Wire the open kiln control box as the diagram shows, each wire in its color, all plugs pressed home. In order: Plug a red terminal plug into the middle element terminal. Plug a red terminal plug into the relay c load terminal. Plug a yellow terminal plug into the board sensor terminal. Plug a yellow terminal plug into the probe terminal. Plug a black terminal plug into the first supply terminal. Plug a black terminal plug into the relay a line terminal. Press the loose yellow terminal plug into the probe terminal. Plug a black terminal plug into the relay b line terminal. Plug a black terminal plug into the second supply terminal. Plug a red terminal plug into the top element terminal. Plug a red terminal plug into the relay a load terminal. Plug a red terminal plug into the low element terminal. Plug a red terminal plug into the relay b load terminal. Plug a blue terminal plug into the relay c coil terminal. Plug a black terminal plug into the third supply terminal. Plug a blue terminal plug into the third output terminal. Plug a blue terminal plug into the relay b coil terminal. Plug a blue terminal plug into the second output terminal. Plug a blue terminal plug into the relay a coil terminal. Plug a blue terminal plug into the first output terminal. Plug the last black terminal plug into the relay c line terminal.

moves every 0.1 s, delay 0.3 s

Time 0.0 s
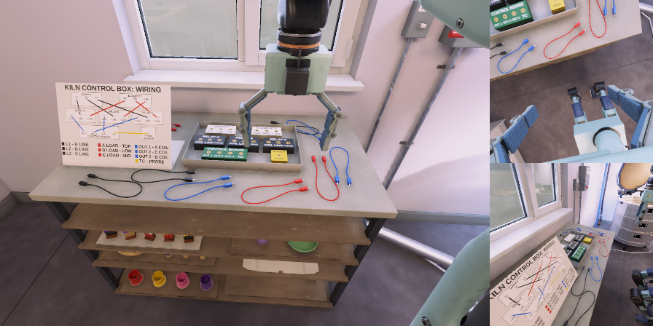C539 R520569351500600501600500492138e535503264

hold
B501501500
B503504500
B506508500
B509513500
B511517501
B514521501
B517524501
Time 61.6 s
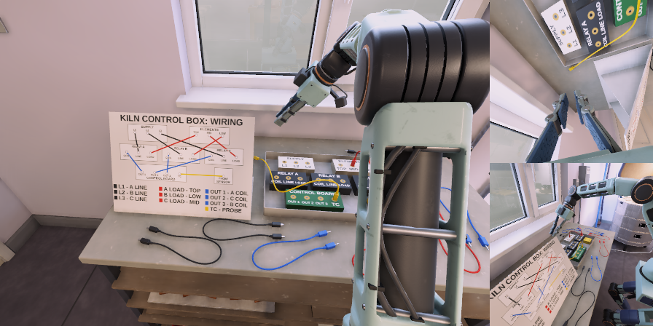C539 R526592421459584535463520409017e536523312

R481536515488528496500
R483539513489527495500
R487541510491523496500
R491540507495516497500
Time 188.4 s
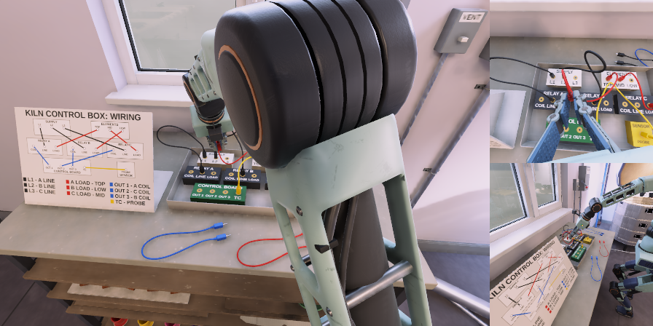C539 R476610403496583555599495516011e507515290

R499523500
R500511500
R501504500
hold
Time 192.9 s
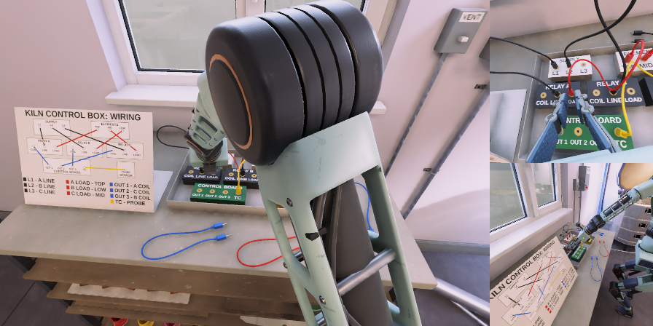C539 R474621397492580559599501512017e509514290

R505457481499499498500
R507453488498496495500
R514452488497491486500
R521454483495487478500
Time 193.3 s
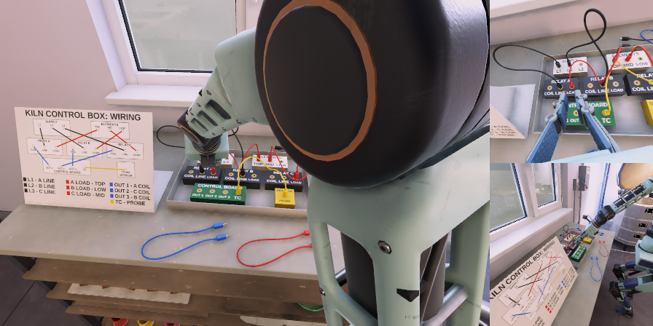C539 R476605387492580559599500513017e518507278

R526463480493484475500
R529476480492483475500
R530486480491483475500
R531492479490482474500
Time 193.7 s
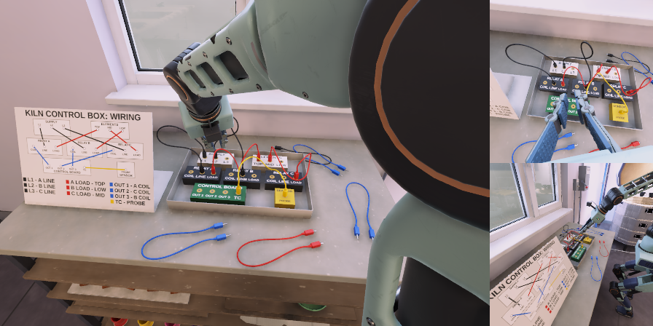C539 R482587381502583555594479528017e524505271

R531498479489482474500
R532503480488482475500
R531508480487482476500
R531513480486483477500
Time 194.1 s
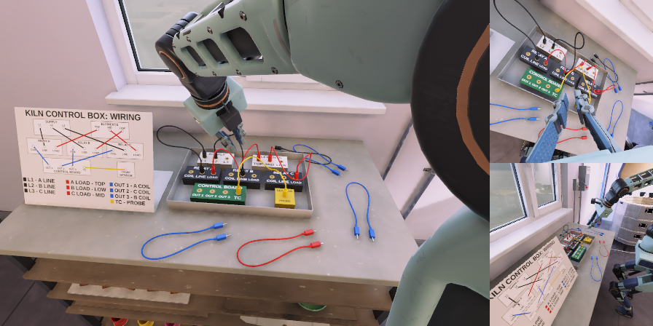C539 R496581372520586547570454554017e528504267

R531518480484483477500
R531522481483484478500
R531528481482484478500
R530532481482484479500
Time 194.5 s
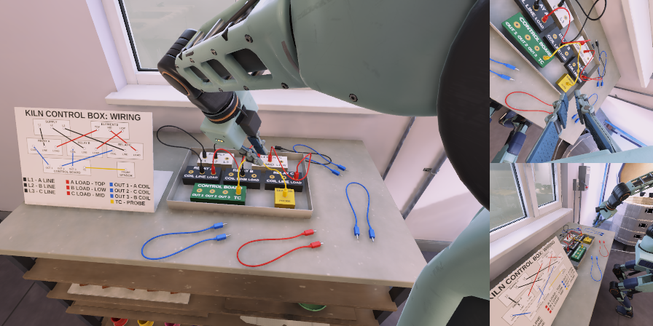C539 R511587362541583537530449581017e528504266

R529540482481484480500
R527546483481486481500
R523554485481487483500
R518556488483489486500e476515539
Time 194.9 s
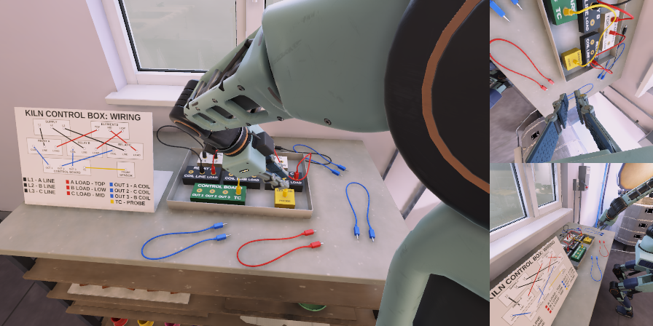C539 R524601354558576528494469595017e525505271

R512551492488492490500
R507542496493496495500
R502532498497498498500
R501521499
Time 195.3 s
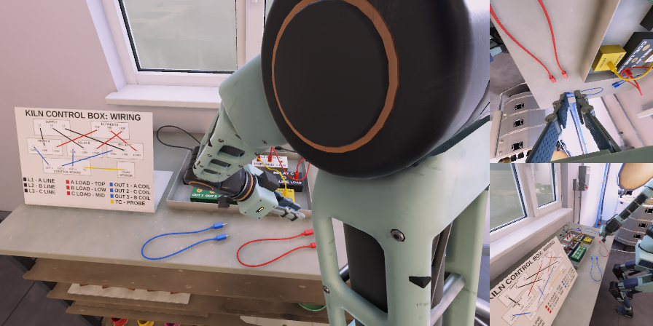C539 R532624349571568521474497597017e515511286

R500510499
hold
hold
hold
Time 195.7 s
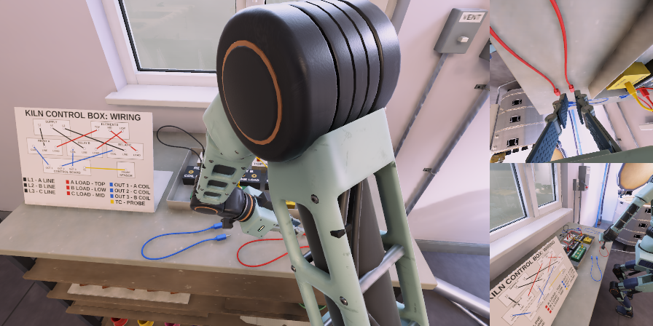C539 R533634348572566520473500596017e509515293

hold
R506501502499500500509
R513502505499501500500
R516505505
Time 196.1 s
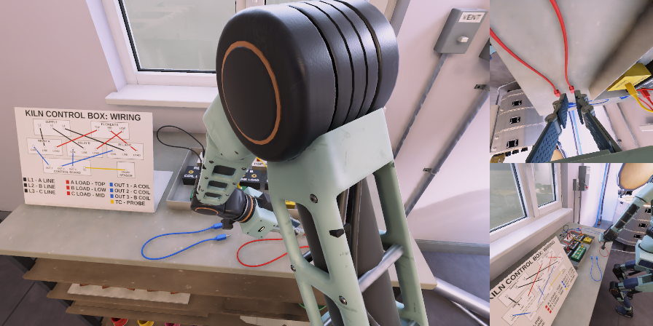C539 R533634348572567521473500596017e510515292

R513507505
R510510503
R508511502500501500500
R505509502
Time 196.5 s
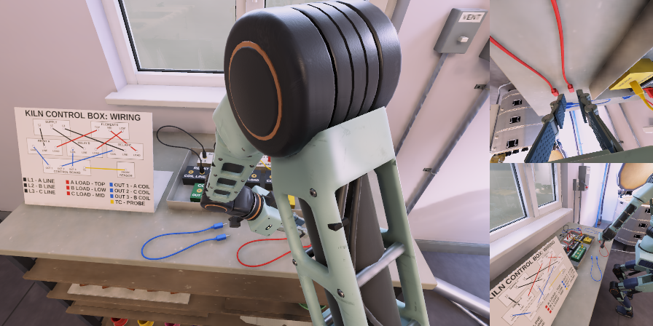C539 R538636350572567519474500596026e511516295

R503507502
R502506500
R501505500
R500503500
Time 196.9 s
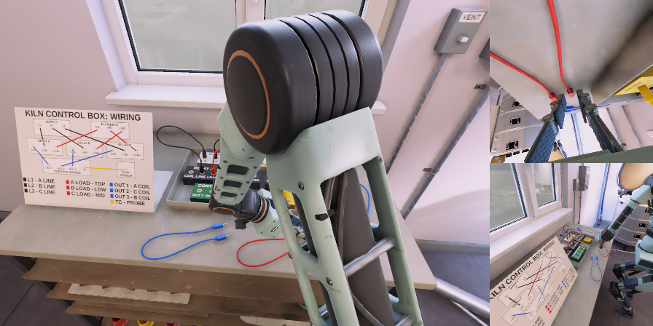C539 R541640351572567518475501597026e510517297

hold
hold
R499501500500500500474
R499500500
hold
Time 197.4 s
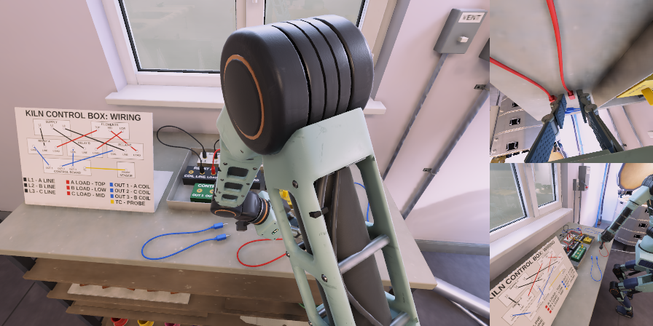C539 R541641351572567519475500597026e509518299

hold
hold
hold
hold
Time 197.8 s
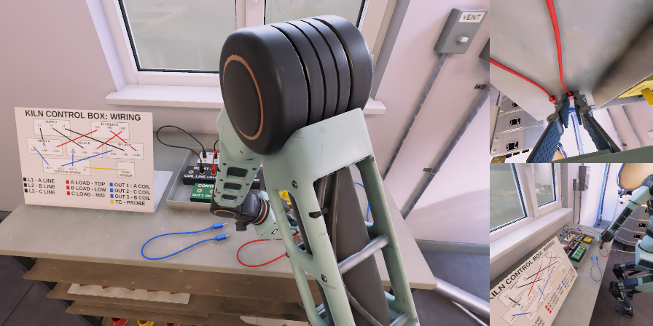C539 R541641351572567519475500597011e509518298

R500491501
R500481501
R499470502
R499461505500500501500
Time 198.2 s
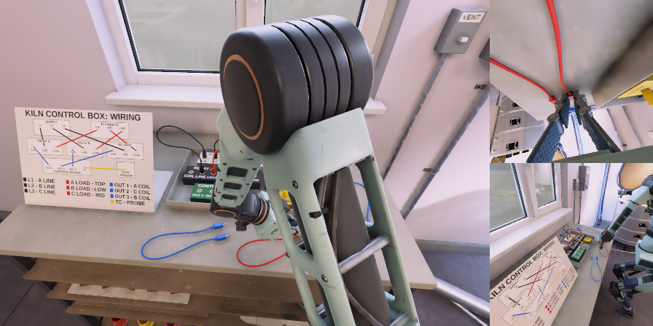C539 R541640351572567519475500597011e510518297

R499449512500501503500
R499442518500501507500
R498441525501502513500
R497442532502503518500
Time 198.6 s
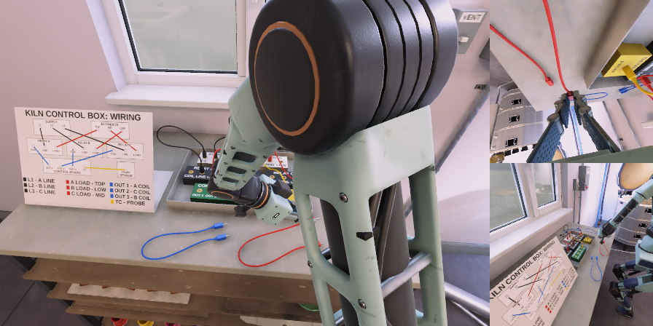C539 R541623354570569519475499597011e518510287

R497450539502504523500
R497456546502505527500
R498465550502506531500
R497475551502506532500
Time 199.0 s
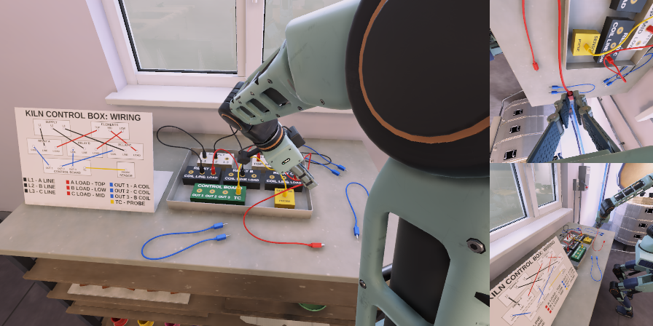C539 R539598367551584518480492598011e528506278

R497486551502506532500
R497494552501506532500
R498506551499506533500
R498517549498506533500
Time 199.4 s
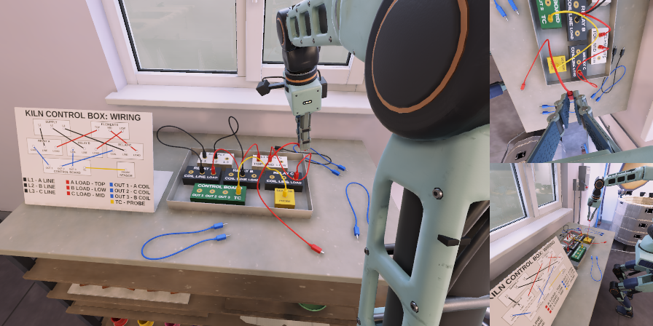C539 R538586388510598516495484599011e533509290

R498531546497507532500
R498543543496507532500
R499555536496505528500
R499561527497504523500
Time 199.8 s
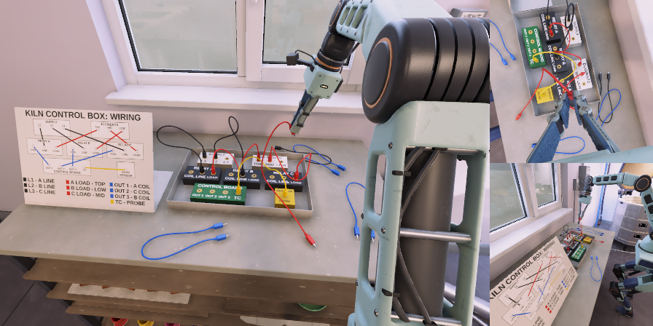C539 R537591409465593514510489599011e546524313

R498557517498504516500
R499549509498503510500e510530515
R499538503e504518509
R499527500e502509505
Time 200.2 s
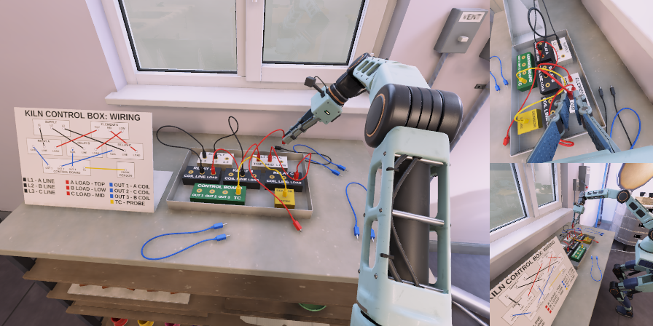C539 R537611421438578512517498599011e557542326

R500514499
hold
hold
hold
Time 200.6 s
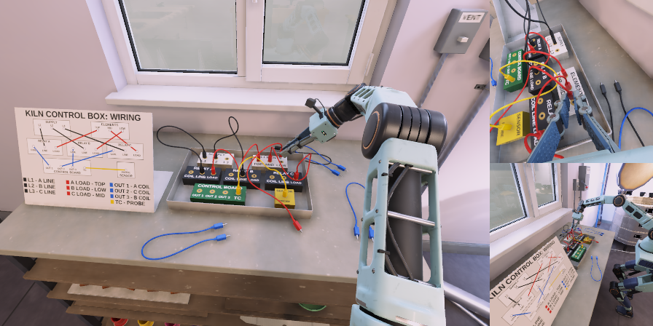C539 R537626422434574512518500598011e561552332

R501501499501500500500
R502502499
R502504499
R500505500
R500505500
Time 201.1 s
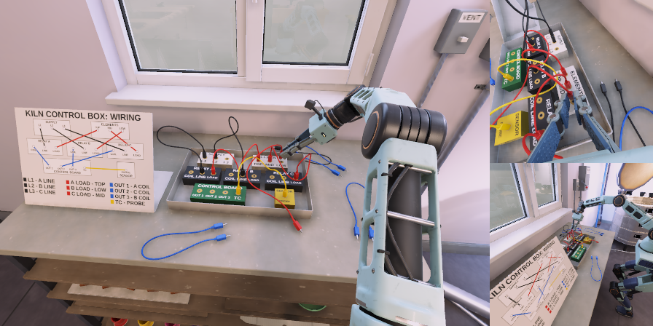C539 R537626422434574513519499598011e561551331

R500504500
R500505500
R500504500
R500504500
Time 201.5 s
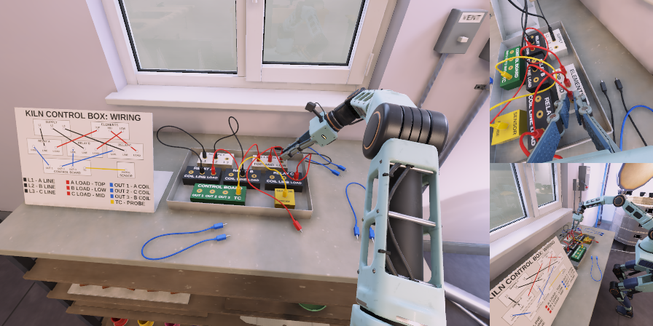C539 R537628422434574513519499598011e561552331

hold
R499503500
hold
hold
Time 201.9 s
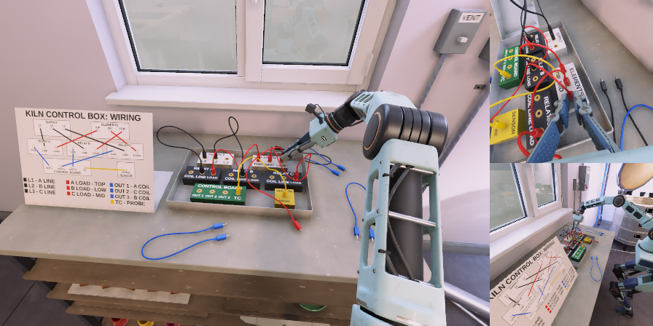C539 R537629422434574513519499598011e562552332

R499506500
R499510500
R499513500
R499514500
R499514500
hold
R499506500
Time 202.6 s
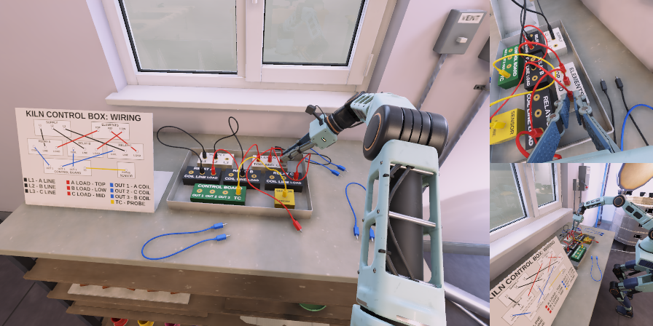C539 R538630422434574514519499598011e562553332

R499503500
R499501500
R499500500
hold
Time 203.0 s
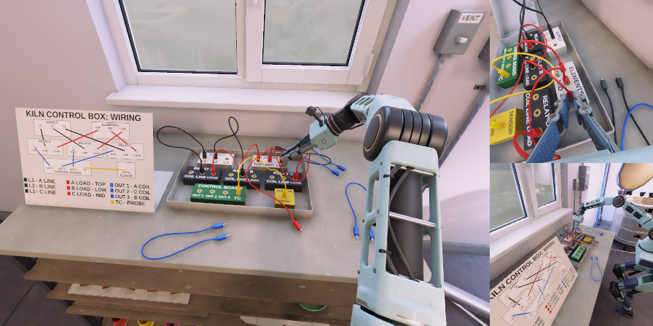C539 R538631422434573513519499598011e562553332

hold
R499500500500500500510
R500500500500500500506
hold
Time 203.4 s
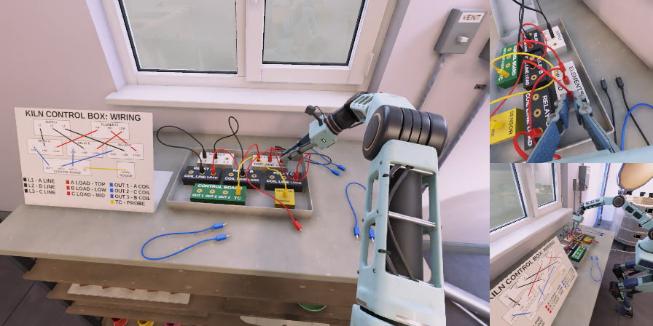C539 R538630422434574513519499598011e562552332

hold
hold
hold
R502499500
R504495499
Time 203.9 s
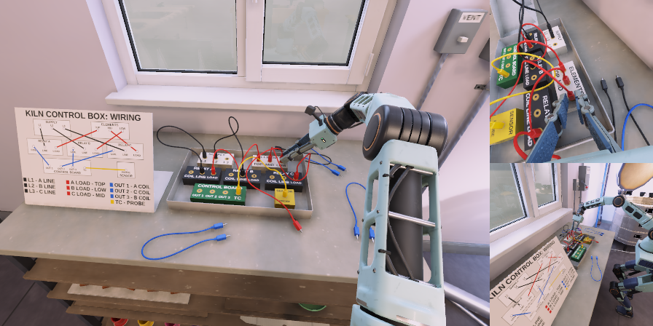C539 R538630422434574513519499598017e562552332

R509489498
R515483498
R520479497
R523475495
R526470494
